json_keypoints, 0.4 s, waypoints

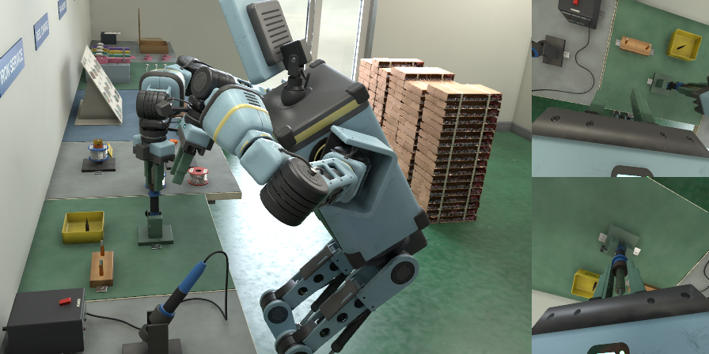R 507 44 153, 1 1 -100, -58 82 0, 24. L 467 255 264, 36 0 -93, 1 -100 0, 38. Base. Camera 567 1409 728, -23 -90 -37, -97 23 6
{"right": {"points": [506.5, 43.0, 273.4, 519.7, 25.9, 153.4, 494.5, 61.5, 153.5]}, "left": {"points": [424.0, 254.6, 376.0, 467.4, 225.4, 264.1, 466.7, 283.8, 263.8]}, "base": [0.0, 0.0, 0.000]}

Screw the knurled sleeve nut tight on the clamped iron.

{"right": {"points": [506.6, 42.6, 274.6, 504.9, 34.1, 154.5, 510.7, 53.3, 154.8]}, "left": {"points": [424.3, 254.3, 376.0, 467.7, 225.2, 264.1, 467.0, 283.6, 263.8]}, "base": [0.1, 0.1, 0.000]}
